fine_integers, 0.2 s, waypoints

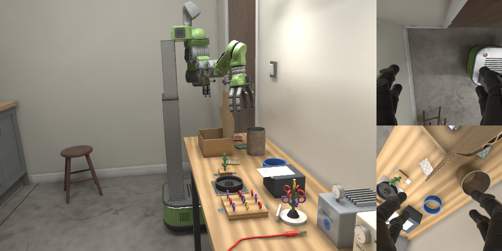R 195 -837 1053, 7 -14 -99, 68 73 -6, 105, tips 18 -61 147, 18 60 146, -18 61 147, -18 -61 147. L 227 598 906, 0 0 -100, 0 -100 0, 126, tips 18 74 147, 18 -74 147, -18 -74 147, -18 74 147. Base. Camera -144 -2158 1315, 7 97 -24, 100 -8 -5
19546,-83667,105273,11049,28161,-1603,10539,1842,-6109,14659,1842,6030,14628,-1842,6093,14663,-1842,-6114,14678,22653,59825,90589,-31401,-1,38,12610,1842,7401,14657,1842,-7408,14653,-1842,-7408,14653,-1842,7408,14653,0,0,0

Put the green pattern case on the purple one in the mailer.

23230,-80503,103151,12885,27368,-1447,10572,1842,-6114,14658,1842,6064,14623,-1842,6070,14652,-1842,-6107,14685,22648,59813,90593,-31402,0,23,12610,1842,7401,14657,1842,-7409,14653,-1842,-7409,14653,-1842,7409,14653,-24,-3,0
